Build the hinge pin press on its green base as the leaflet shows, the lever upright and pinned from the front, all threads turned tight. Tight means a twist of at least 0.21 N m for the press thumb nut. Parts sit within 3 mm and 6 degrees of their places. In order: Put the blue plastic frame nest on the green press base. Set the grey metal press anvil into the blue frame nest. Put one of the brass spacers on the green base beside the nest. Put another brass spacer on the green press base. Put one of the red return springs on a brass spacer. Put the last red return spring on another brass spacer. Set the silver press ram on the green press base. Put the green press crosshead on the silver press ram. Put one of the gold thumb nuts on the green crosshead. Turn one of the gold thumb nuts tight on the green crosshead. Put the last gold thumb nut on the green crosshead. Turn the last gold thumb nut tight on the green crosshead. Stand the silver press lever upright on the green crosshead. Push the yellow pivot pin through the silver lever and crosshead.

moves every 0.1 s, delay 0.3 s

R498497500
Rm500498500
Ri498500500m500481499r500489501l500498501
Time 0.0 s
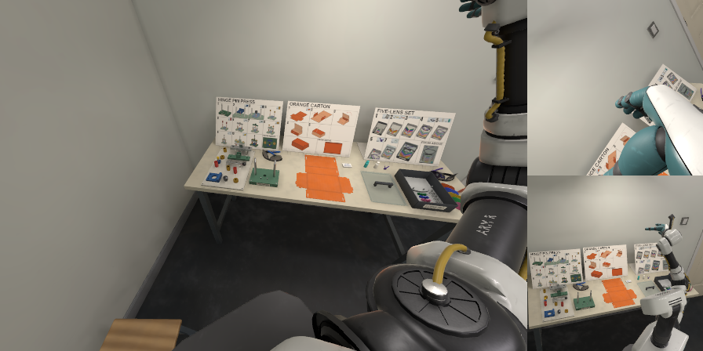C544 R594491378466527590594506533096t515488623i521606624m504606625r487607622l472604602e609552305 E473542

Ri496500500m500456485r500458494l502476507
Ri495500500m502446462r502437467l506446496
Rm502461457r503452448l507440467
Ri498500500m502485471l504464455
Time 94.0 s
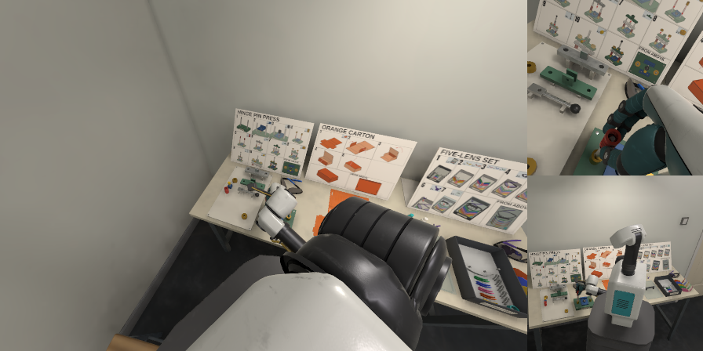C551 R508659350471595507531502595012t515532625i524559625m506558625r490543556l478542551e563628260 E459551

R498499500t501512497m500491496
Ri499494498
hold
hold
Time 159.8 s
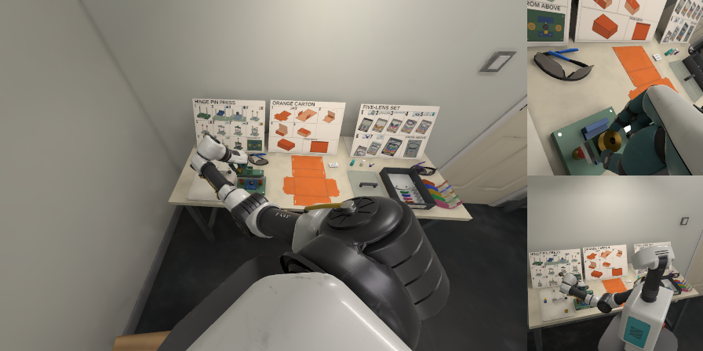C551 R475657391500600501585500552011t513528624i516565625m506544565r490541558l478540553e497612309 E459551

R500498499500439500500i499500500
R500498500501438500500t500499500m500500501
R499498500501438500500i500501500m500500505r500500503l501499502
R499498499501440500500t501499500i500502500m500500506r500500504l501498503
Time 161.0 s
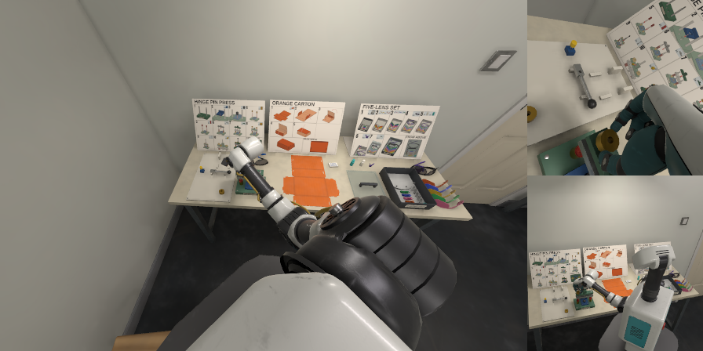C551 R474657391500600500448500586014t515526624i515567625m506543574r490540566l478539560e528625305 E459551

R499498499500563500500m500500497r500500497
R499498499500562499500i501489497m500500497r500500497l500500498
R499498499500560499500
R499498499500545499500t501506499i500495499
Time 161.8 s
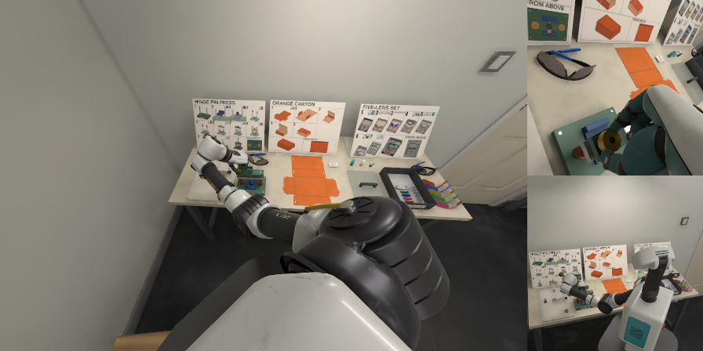C551 R475657391499600500585501553011t513528624i516566625m506543568r490540560l479539555e497612308 E459551

R501498499501440500500t500498500i499500500m500500501r500500501l501500501
R500498499501438500500i499500500r500500501
R500498500501439500500t500499500
R499498500501440500500i500501500m500500502r500500502l500500502
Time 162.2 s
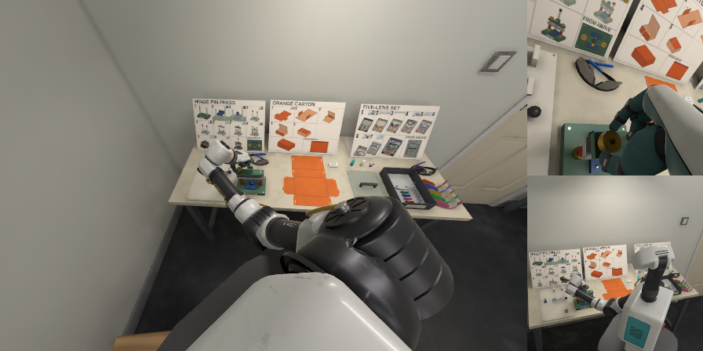C551 R475657391500600499545501590015t514525624i517567625m506543570r491540562l479539556e504619303 E459551

R499498499500442501500t501499500i500502500
R499497499500454501500t501504501i499498501m500500503r499500503l500500503
Ri499498501
R499498499499504501500i499496500r500500501l500500501
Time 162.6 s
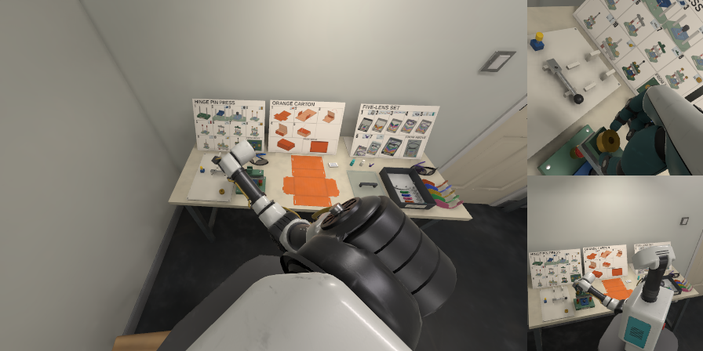C551 R475657392501600500460500592016t514524624i516568625m506543572r491540564l479539558e522626301 E459551

R499499498499531501500t500504499i500496499
R499499498500549501500t500503499i500498500
R499499498500558500500t501503499
R499499498500562500500t503503500
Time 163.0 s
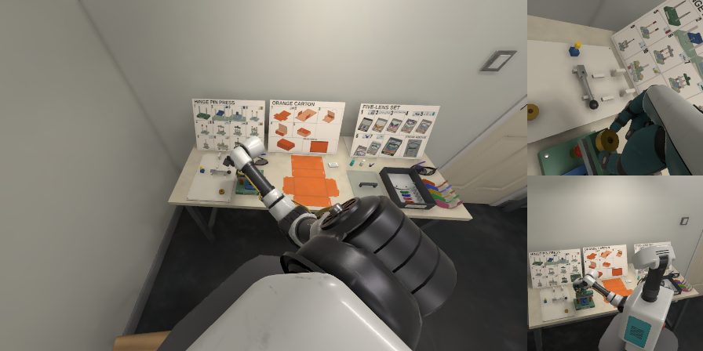C551 R474657391500600500443500582013t514527625i515566626m506543574r490540566l479539560e529624305 E459551

R498498499500563500500
R498498499500562499500t504503500i500498500
R498498500500561499500i500498499
R499498500500553499500t505497499i500503499
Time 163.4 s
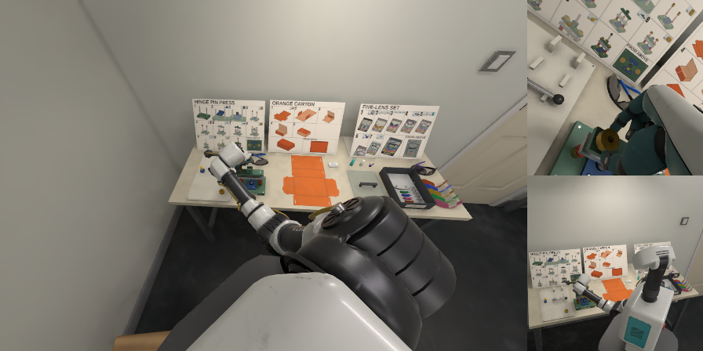C551 R475657391499600500521501598012t513528624i515566626m506543574r490540566l479539560e514625300 E459551

R499498500500530499500t504497499i500504499
R500497499500502499500t502496499i500505499
R501497498500473500500t499498500i500502500
R501498497500452500500t498499501
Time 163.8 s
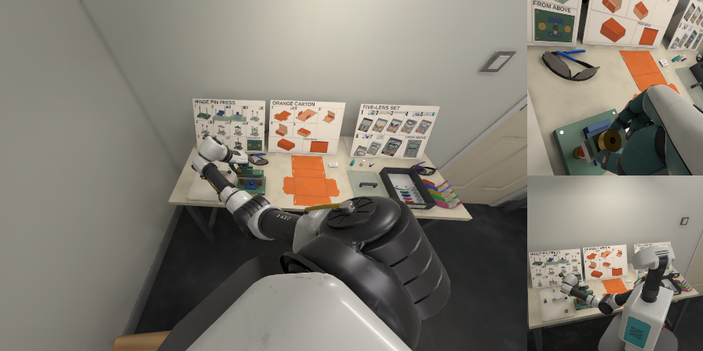C551 R475657391499600500584501555014t517526624i515567625m506543574r490540566l479539560e498613308 E459551

R501498498501442500500
R500498499501439500500
R500498500501438500500t499500500
R499498500501438500500
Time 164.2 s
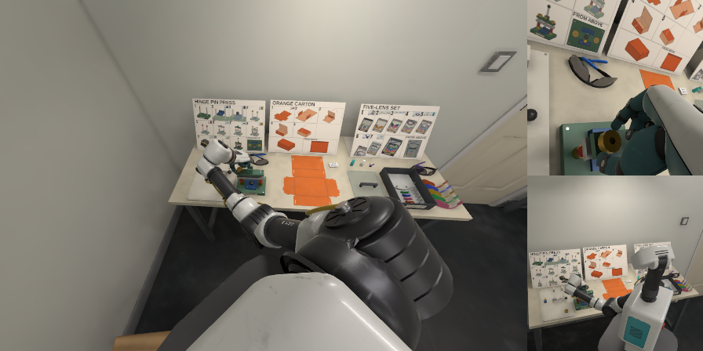C551 R475657391499600499552501585019t516523624i515570625m506543574r490540566l479539560e503618304 E459551

R499498500501440500500
R499498500500446501500t500506500i500497501
R499497499500468501500
R499497499500489501500t500504500i500495500
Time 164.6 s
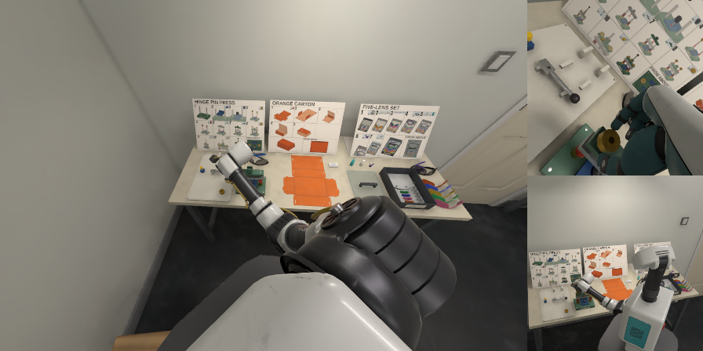C551 R475657391501600500467500594019t515523625i515570625m506543574r490540566l479539560e520626301 E459551

Rt500504499i500497499
Rt500502499i500498499
R500499499500501501500t500503499
Rt501506499i500496500
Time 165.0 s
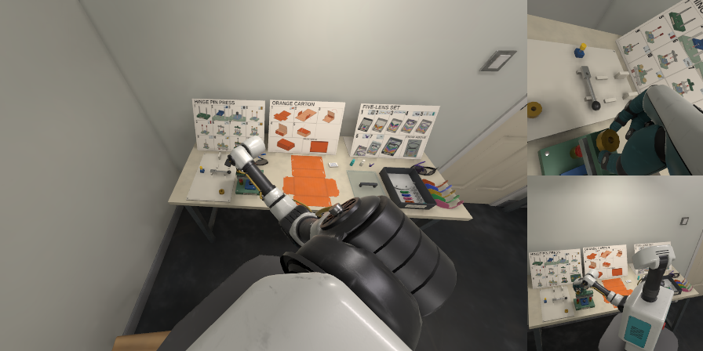C551 R474657391500600501434500575013t515527625i515566626m506543574r490540566l479539560e530624306 E459551

R500498499t501511497i501491498m500500498r500500498l500500498
R499498499500512500500t502515496i502486496m500500497r500500497l501500497
R500498499500533500500t501514496i501488496m500500497r500500497
R500498499499550500500t501512497i501490497m500500497r500500497l501501497
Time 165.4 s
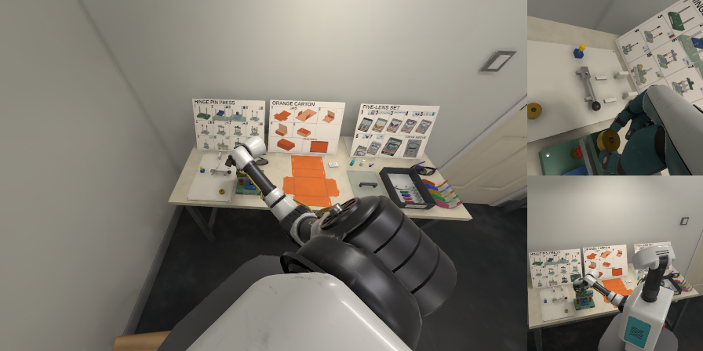C551 R474657391500600501435499576012t515528624i515565625m506543574r490540566l479539560e531624306 E459551

R500498499500558499500i501491497m500500497r500500497
R500498499500561499500t502511497m500500497r500500497l500500498
R499498499500562499500i501492498m500500497r500500497l500500498
R500498499500562499500i501491497m500500497l500500498
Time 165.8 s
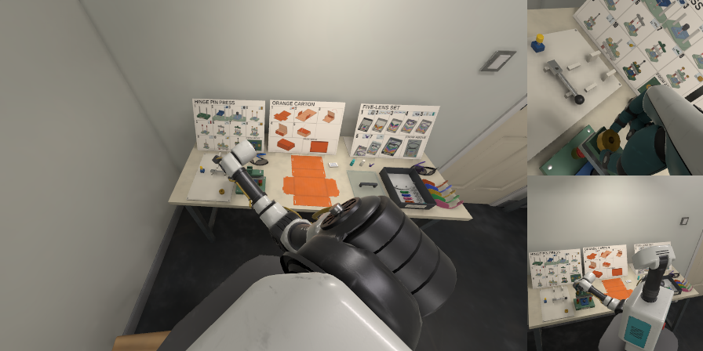C551 R475657391499600499480501598011t514528624i515564625m507543570r490540562l479540556e523626301 E459551

R500498499500561499500t503513497i502489497m500500497r500501498l500501498
R500498499501550499500t502508498i501493498m500500499l500500499
R500497499501528499500t500501500i500499500m500500501r500500501l500500501
R500497499500499499500t501498500i500502500m500500502
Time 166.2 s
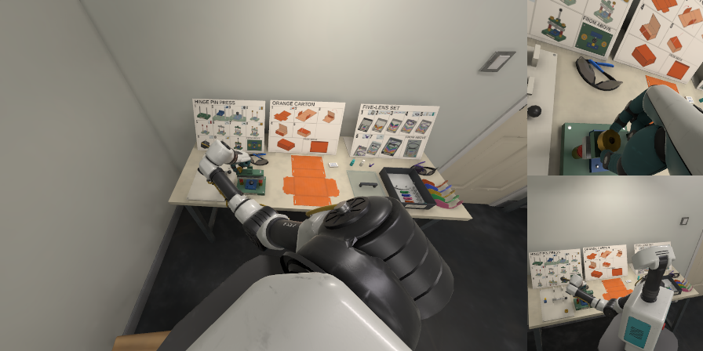C551 R475657391499600500563501578011t513528624i515564625m507543566r491540559l479540553e505620303 E459551

R500498499499470500500t502496500i500504500
R501499499500450500500t501497500
R501498498501441500500
R500498498501440500500t500499500m500500501r500500501l500499501
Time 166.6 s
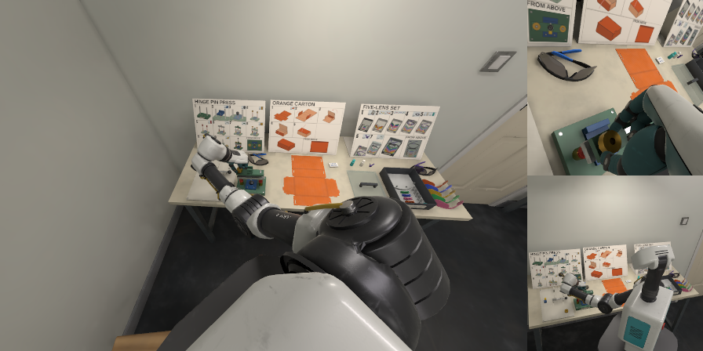C551 R475657391499600500580500560014t513526624i515566625m507543567r491540559l479540554e497612308 E459551

R500498499501439500500t501499500i500501500m500500503r500500502l500499502
R500498500501439500500m500500505l501499503
R499498500500441500500m499500505r500500502
R499498499500448500500t501505500i500497500m499500504r499500505l500500504
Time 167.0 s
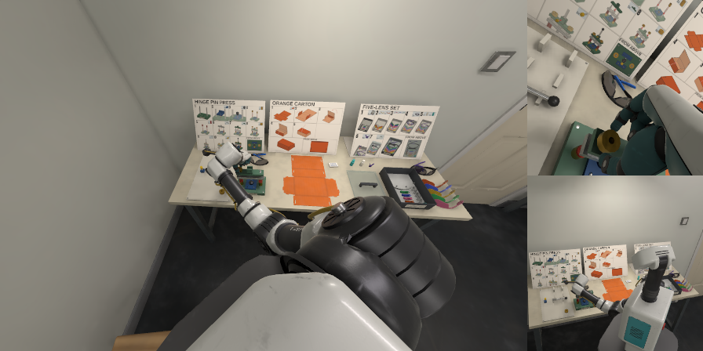C551 R475657391500600500509500600017t514524624i515568625m507543568r491540560l478539554e512624300 E459551

R499498499500470501500
R499498498500496501500
R499499498500524501500t500501500i499500501r500500501
R500499498500545501500t500505499i500498500l500500499
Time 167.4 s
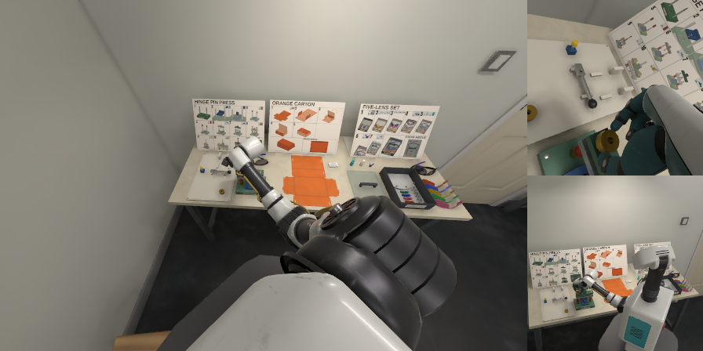C551 R475657392501600501436500577015t515525624i515568625m506543573r490540564l479539559e528625305 E459551

R499499498499557500500t501510498i501492498m500500498r500500497l501500498
R499499499500561500500t502514496i502488496m500500497l501500497
R499498499500561500500m500500497r500500497
R498498499500562500500t504514496i501489497m500500497r500500497l501501497
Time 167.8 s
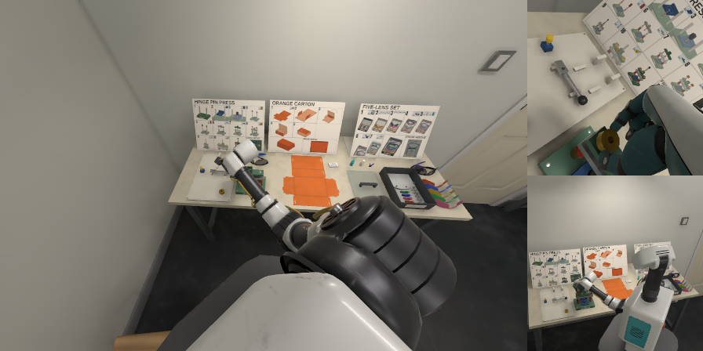C551 R475657391500600500472500596012t514528624i515567625m506543574r490540566l478539559e524626302 E459551

R498498500500562499500m500500497
R498497500500558499500t504511498i501491498r500500498
R499497500501537499500t502504499i501497499m500500501r500500501l500500501
R499497500501511499500t501499500i501501500m500500502
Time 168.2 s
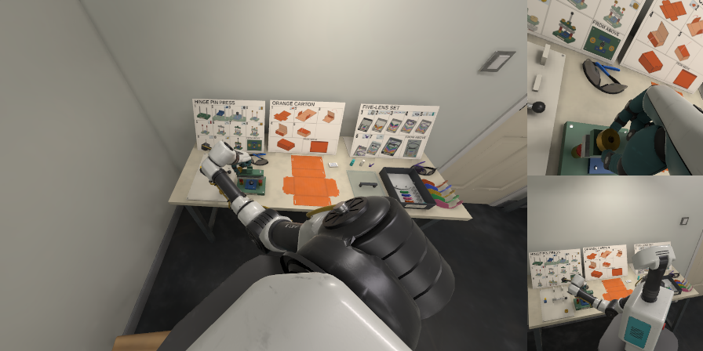C551 R475657391498600499556501583010t512529624i516565624m506543570r490540562l479540555e506621302 E459551

R500497500500481499500t501497500i500502500l500499501
R500498500500457500500t502498500
R501498499500443500500
R501498499500439500500i500499500
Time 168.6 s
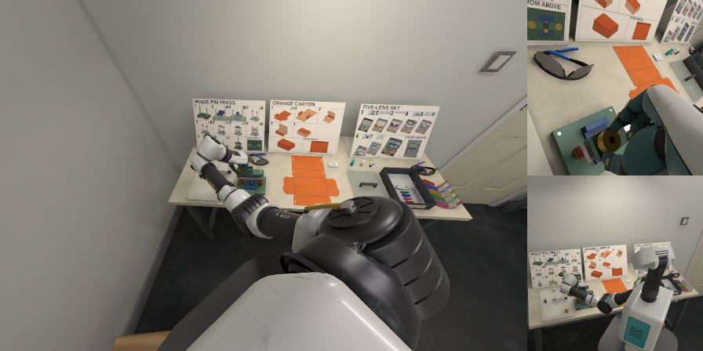C551 R475657391499600500583500556012t511527624i516567625m506543570r490540562l479540556e497612309 E459551

R500498499501439500500
R500498500501439500500
R499498500501440500500
R499498499500443501500t502501501i499500501m500500504r500500504l500500504
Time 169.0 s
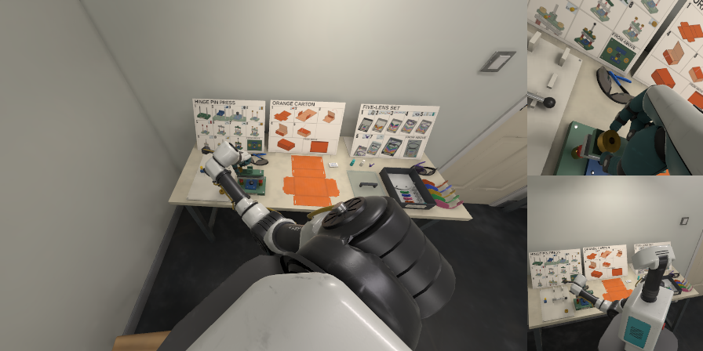C551 R475657391500600499517501598015t513525624i516567625m506543570r490540562l479539556e510623301 E459551

R499498499500460501500t502502500i499500500l500500503
R500498499500484501500t502507499i500495499m500501501r500501501l500500501
R499498499500513501500t502514497i502487497m500500497r500500497l501500497
R499498498499538501500t501512497i501489497r500500497
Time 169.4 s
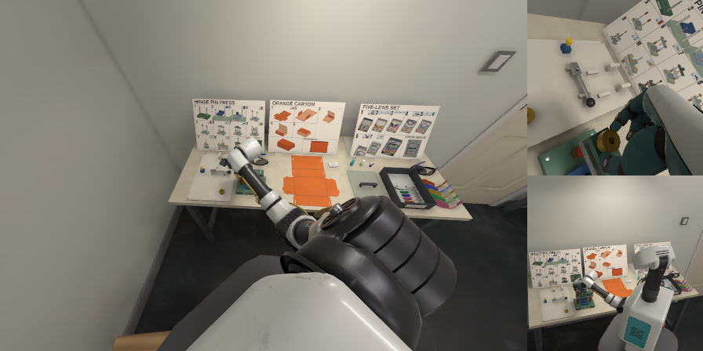C551 R475657392501600501440500580015t514525624i515567625m506543572r490540565l479539558e527625304 E459551

R499498498499553501500i501492498m500500497r500500497l501501497
R499499498500560500500t503512497i501491497m500500497r500500497l501501498
R499498499500562499500t504513497i502489497m500500497l500500498
R499498499500563499500m500500497r500500497l500500498
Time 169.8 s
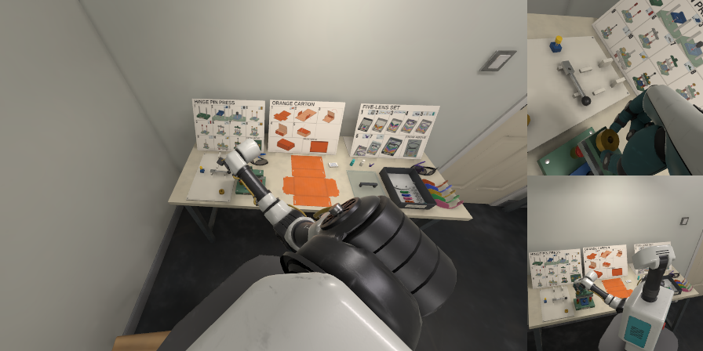C551 R474657391500600500463500593011t513528624i515564625m506543570r490540563l479539556e526625303 E459551

R498498499500562499500m500500497l500500498
R498498499501561499500t505514497m500500497r500501498l500501498
R499498500501547499500t503507499i501494499m500500499l500500499
R499497500t501500500i500499500m500500502r500500501l500500501
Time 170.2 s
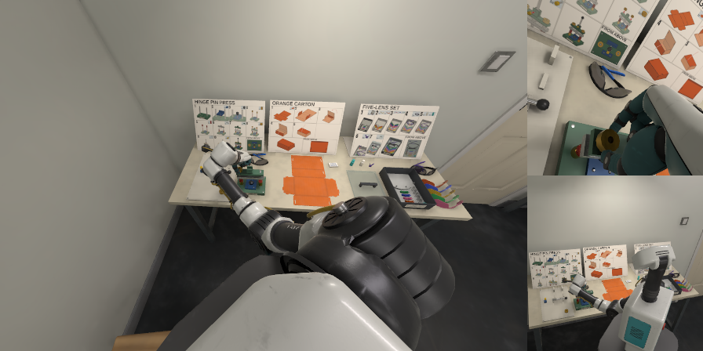C551 R475657391499600499548501588011t513528624i516564625m506543566r490540559l479540553e508622301 E459551

R499498500500493500500t501498500i500502500m500500502
R500498500500465500500t501497500i500503500
R501498500500448500500
R501498499500441500500
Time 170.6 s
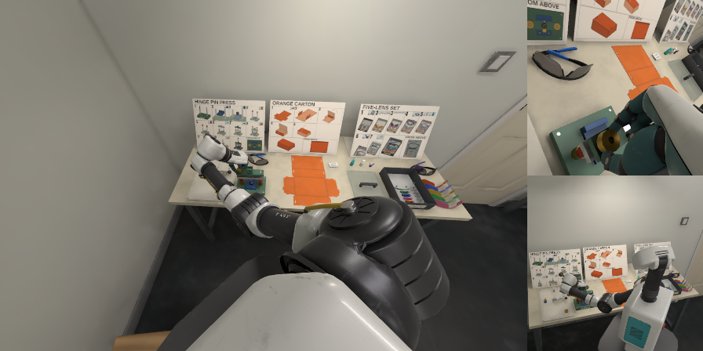C551 R475657391500600500584500554012t511527624i516566625m506543566r490540559l479540553e497612309 E459551

R500498499501439500500t501499500m500500502r500500502l500500502
R500498499501439500500m500500503
R500498499501440500500t501499500r500500502
R499498499500441501500t501499500i499501500m500500502r500500502l501499502
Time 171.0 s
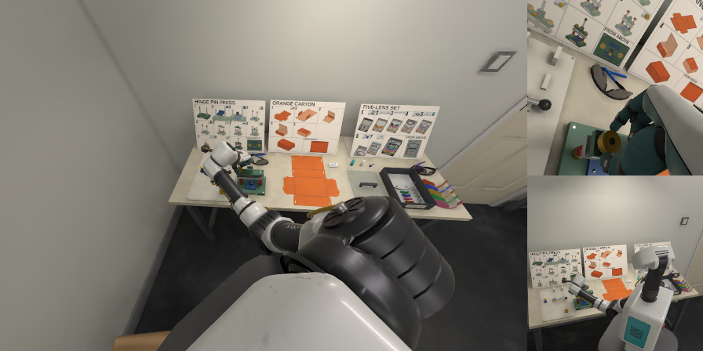C551 R475657391500600499526501597016t512524624i516568625m506543566r490540559l479540553e508622301 E459551

R499498499500452501500t502501500i499500500m500501505r500500505l501499504
R499498499500474501500t502506499i500495499m500501504r500500503
Rt501505500i500496500m500500503r499500503
R499498498500501501500i500497500m500500501r499500501
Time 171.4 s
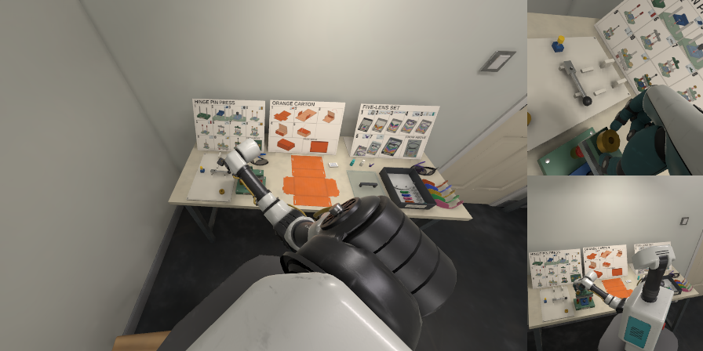C551 R474657392501600500445500583017t514524624i515569625m506543570r491540562l479539556e526625303 E459551

Rt501508498i501494498m500500498r500501498l500501498
Rt501509498i501492498m500500497r500500497
R500499500499500500500t502511498i501490498m500500497r500500497l501500497
Rt502511498i501489498m500500497r500500497l501500498
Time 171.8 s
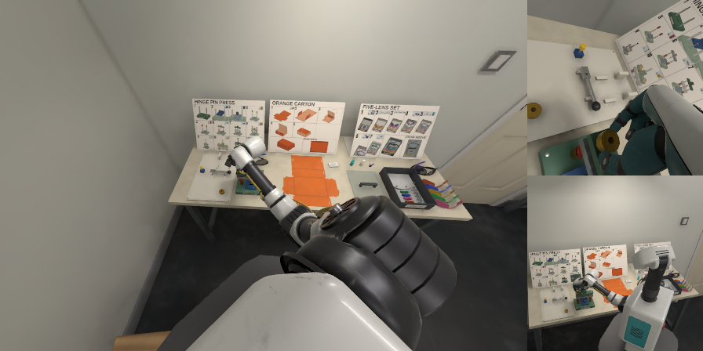C551 R474657391500600501435499576013t514526624i515566625m507543573r490540566l479539559e530624306 E459551

R499498499m500500497r500500497l500500498
R499498498500501500500t502512497m500500497r500500497l500500498
R500499498500518500500t502510497i502492497m500500497r500500497l500500498
R500499499500539500500t502508498i501494498m500500497l500501498
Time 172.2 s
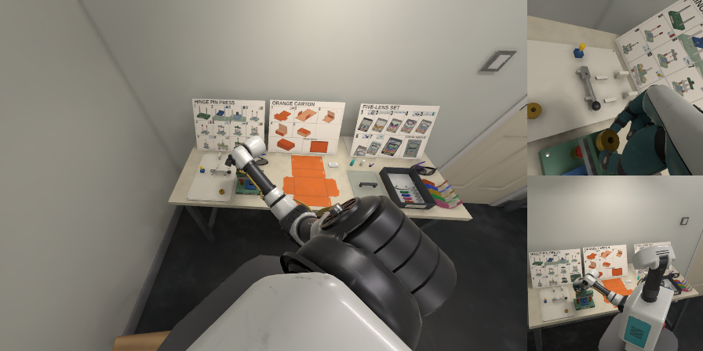C551 R474657392500600500435500576012t514527624i515565625m507544569r490540562l479540556e530624306 E459551

R499499498500554500500m500500497r500501498l500501498
R499499498500560499500t502512497i501490497m500501498r500501498
R499499498500562499500t503514497i502488497m500501498l500501499
R499499499500562499500r500501499l500501499
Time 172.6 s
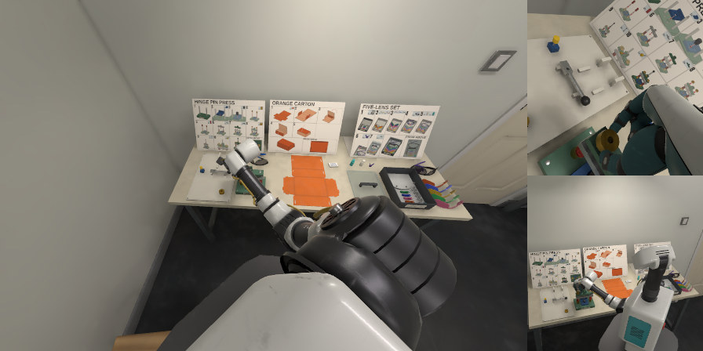C551 R474657391499600499465500594012t514527624i516564625m507544565r490540559l479540553e525625303 E459551

R499498499501562499500
R498498499500561499500
R499498499500544499500t502506499i500494499
Rt501500500i500500499
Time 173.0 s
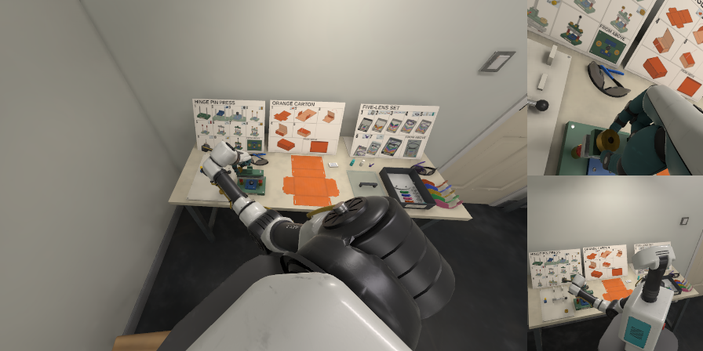C551 R475657391499600499550501586012t513528624i516564625m507545563r490542557l478541551e508622301 E459551

R500498500500489499500t501497500i500502500
R500499500500462500500t501496500i500503500
R501498499500446500500
R501498498501441500500m500499502r500499502l500499501
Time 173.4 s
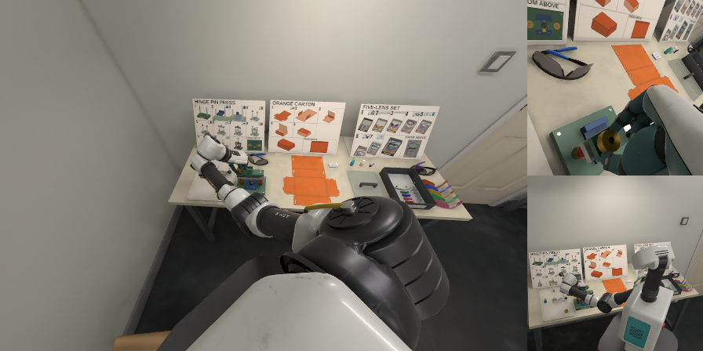C551 R475657391500600500584500554014t512527624i515566625m507545563r490542557l478542551e497612309 E459551

R500498499501439500500t501499500i500501500m500499506l500499504
R500498500501438500500t502500500i500502500m500498507r500499506l500499503
R500497500501440501500m500500506r500499504l501499506
R499498499500441501500m499501505l501499504
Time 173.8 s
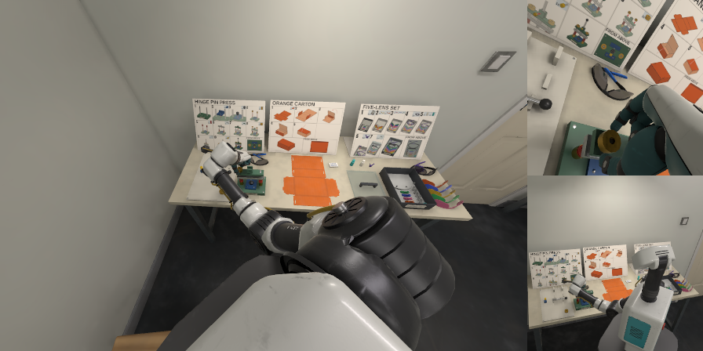C551 R475657391500600499524501597018t513523624i515568625m507544564r490541558l478541552e508622301 E459551

R499498499500454501500t501505500i500496500m499501504r500500504l501499504
R500497499500477501500t500505500
R500498499500504501500t500504500i500496500l500500501
R499498498500531500500
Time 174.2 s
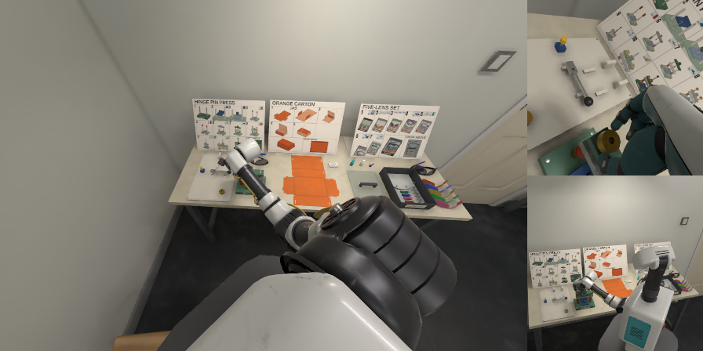C551 R474657392501600500443500582018t515524624i515570625m506543572r491540563l479539558e526625303 E459551

R499499498500549500500t501506498i501495498m500500498r500500499l500500498
R499499498500558500500t502511497i501490497m500500497r500500497
R499499499500562500500t502513497i501489497m500500497l501500497
R499498499500563500500i501489497m500500497r500500497
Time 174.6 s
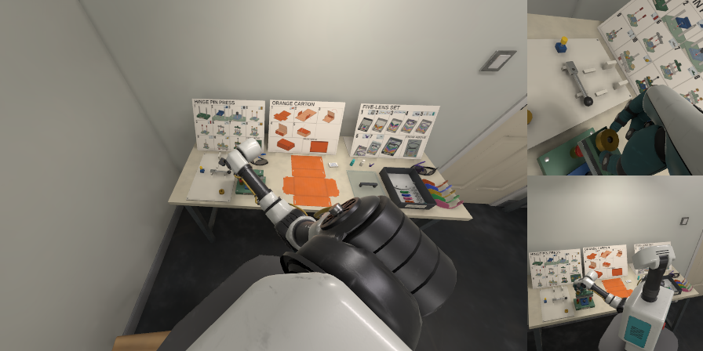C551 R474657391500600500458500591013t514526624i515566625m506544574r491540566l479539559e527625303 E459551

R499498499500562499500t502513497m500500497r500500497l501501497
R499498499500561499500t503513497i501489497m500500497
R500498499501553499500t503508498i501493498m500500499l500500499
R500497499501529499500t501502500i500498500m500500501r500500501l500499501
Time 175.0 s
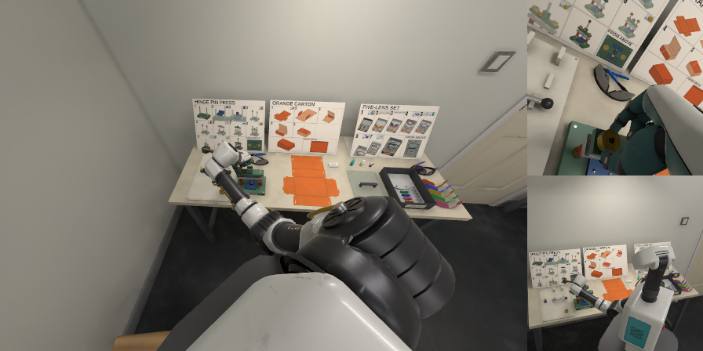C551 R475657391499600499542501591011t513528624i516564624m506544570r491540562l479539556e509623301 E459551

R500497499500502499500t501498500i500502500m500500502
R500498499500473500500t501497500i500503500l500500501
R501498499500453500500r500500501l500500501
R501498499500442499500
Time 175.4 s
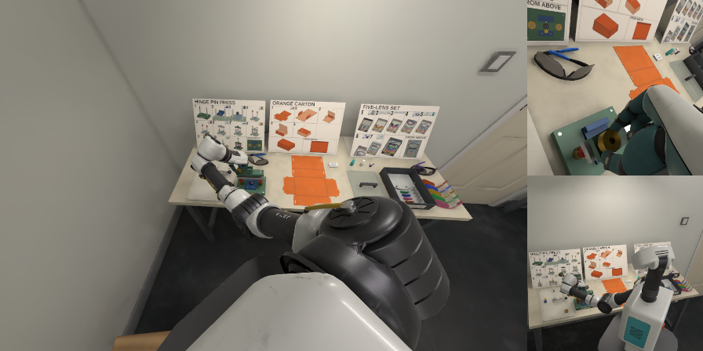C551 R475657391499600501584500553012t512528624i515565625m506544569r491540561l479539555e497612309 E459551

R500498499501439500500i500499500
R500498500501439500500t500499500i500499500m500500501
R500498500500439500500t501498500i500501500m500500502r500500502l500500502
R499498500500441500500i500502500m500500502
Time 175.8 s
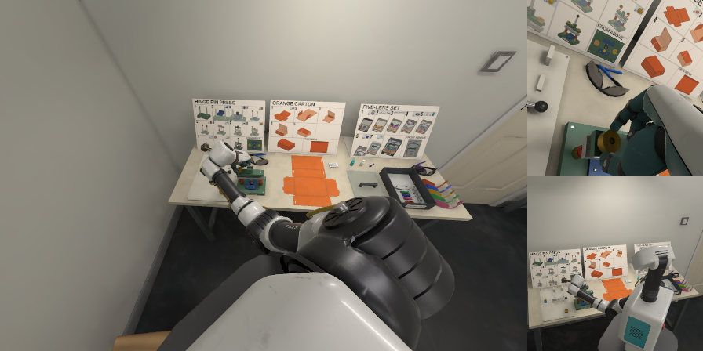C551 R475657391500600500532500595016t513525624i516568625m506544570r491540562l479539556e507621301 E459551

R499498499500447501500t502504501i500498501m500500504r499500503l500500503
R499498499500467501500i499498501m500500503
R500498498500493501500t501504500i500496500
R500499498500522501500t500504499i500497499
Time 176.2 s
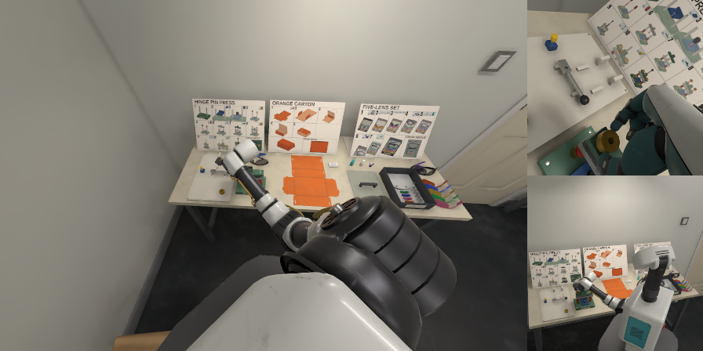C551 R474657392501600500449500586018t514524624i516569625m506544572r491540564l479539558e524625303 E459551

R499499498500543501500t500503500i500498500
R499499498500555501500t501502500
R499499499500561500500t502507498i501493498m500500499r500501499l500500499
R500499499499563500500t502512497i501488497m500500497r500500497l501500497
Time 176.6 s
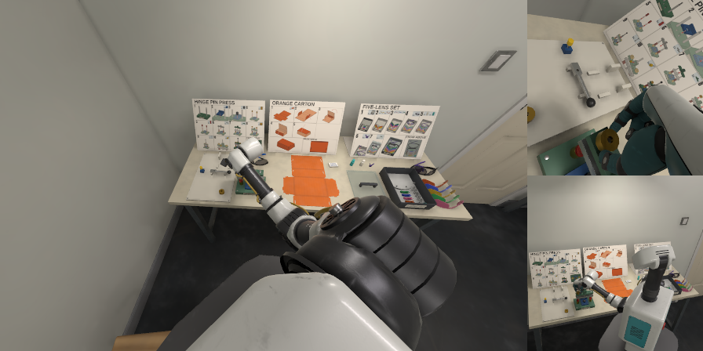C551 R474657391500600500452500588012t514527624i515566625m506543574r490540566l479539560e528625304 E459551

R499499499500562499500t502509498i501492498
R499498499500562499500i501492498m500500497r500500497l501501497
R499498499500559499500t502507498i501494498l500500498
R500497499500540499500t501503499i500497499m500500499r500500499l501500500
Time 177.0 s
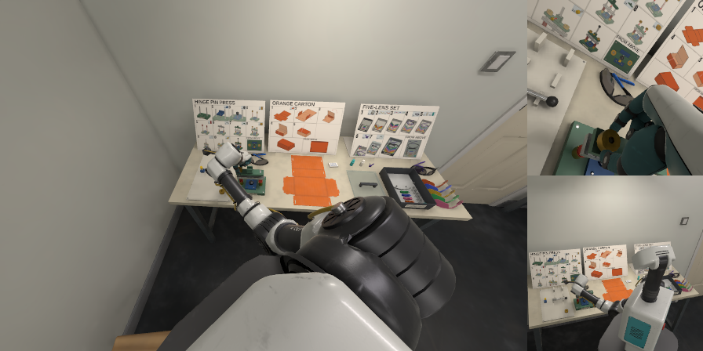C551 R475657391499600499534501594011t514528624i515565625m506544572r490540564l479539558e511624300 E459551

R500497499500514499500t501499500i500501500m500500502r500500502l500500502
R500498499500484500500t501497500i500503500m500500502r500500502l500500502
R500498499500459500500t501496500i500504500
R501498499500445500500
